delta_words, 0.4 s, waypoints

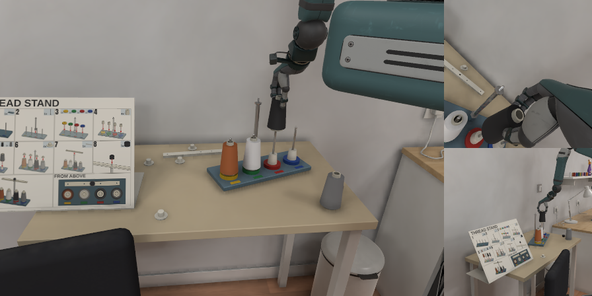R 182 285 913, 0 100 1, -15 -1 99, 36, tips 15 21 124, 24 72 125, 6 72 125. Base. Camera 1309, 1 44 90, 100 -3 0

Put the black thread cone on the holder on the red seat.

R down 30 away 1 ccw 1 close 14t502510498i499496499m500497499 B500500500
